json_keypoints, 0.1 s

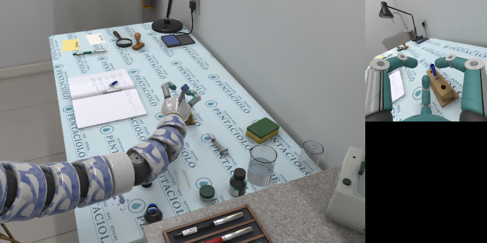R 551 430 122, 18 98 -3, 65 -15 -74, 37, tips 0 -26 133, 23 13 132, -23 13 133. Camera 484 -490 723, 7 79 -62, 100 -8 0
{"arm": {"points": [529.5, 312.1, 125.7, 532.4, 434.2, 143.0, 569.8, 425.9, 100.3], "thumb": [0.0, -26.3, 133.0], "index": [23.3, 13.3, 132.4], "middle": [-23.4, 13.5, 132.8]}}

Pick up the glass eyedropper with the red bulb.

{"arm": {"points": [533.6, 288.8, 148.8, 515.7, 410.9, 152.2, 568.4, 405.6, 129.3], "thumb": [0.0, -26.8, 133.0], "index": [23.5, 13.3, 132.5], "middle": [-23.3, 14.0, 133.1]}}
